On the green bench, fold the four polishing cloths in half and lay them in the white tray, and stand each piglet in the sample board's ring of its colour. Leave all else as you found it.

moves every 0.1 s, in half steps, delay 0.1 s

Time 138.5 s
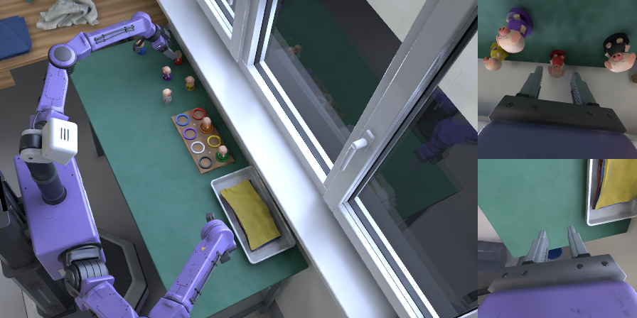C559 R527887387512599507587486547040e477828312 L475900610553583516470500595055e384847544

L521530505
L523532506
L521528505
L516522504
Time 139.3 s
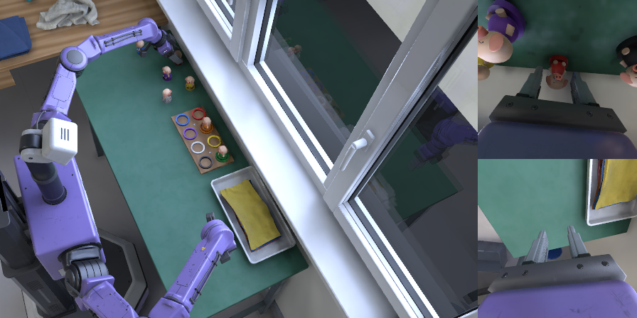C559 R527887387512599507587486547040e477828312 L480908611553583516470500595055e392849543

L500500500500502500500
hold
hold
hold
L500500500500500500496
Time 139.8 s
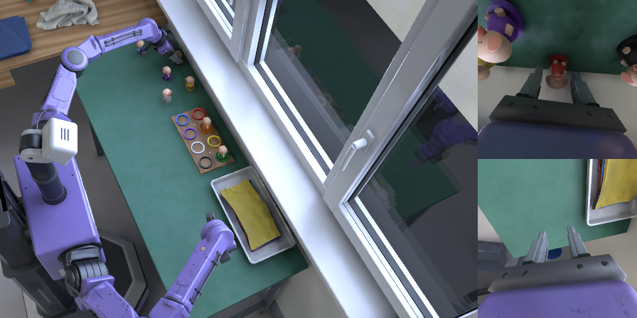C559 R527887387512599507587486547040e477828312 L480908611553583516471500596055e392849543

hold
L500500500500500500496
hold
L500500500500500500496
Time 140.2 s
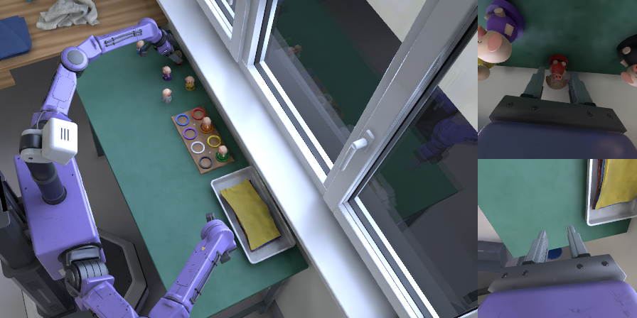C559 R527887387512599507587486547040e477828312 L480908611553583516471500596047e392849543

hold
L500500500500500500496
hold
L498500500500500500496
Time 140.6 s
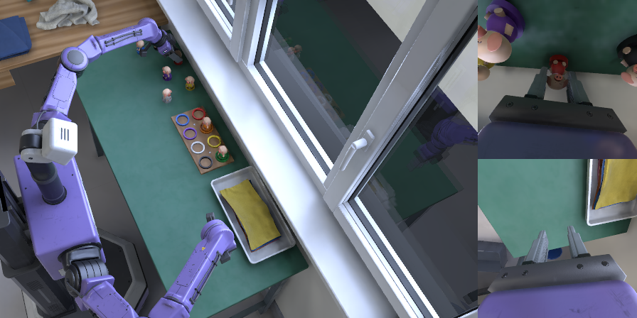C559 R527887387512599507587486547040e477828312 L480908611553583516471500596039e392849543

hold
L500500500500500500496
L500500500
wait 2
L498496500
L496490499
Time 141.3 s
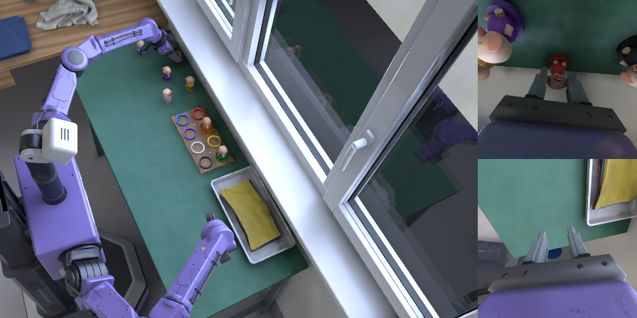C559 R527887387512599507587486547040e477828312 L480908611553583516471500596038e392849543

L489480495
L484472492
L474462487
L471456484
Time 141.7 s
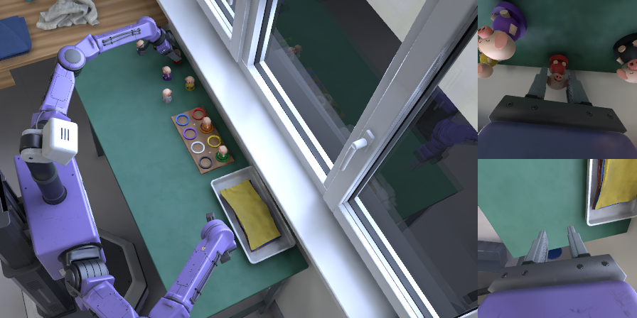C559 R527887387512599507587486547040e477828312 L478906611553583516471500596038e390848544

L467450477500500500500e440500501
L469444467500498500500
L475436452500496500500
L481434437500494500500
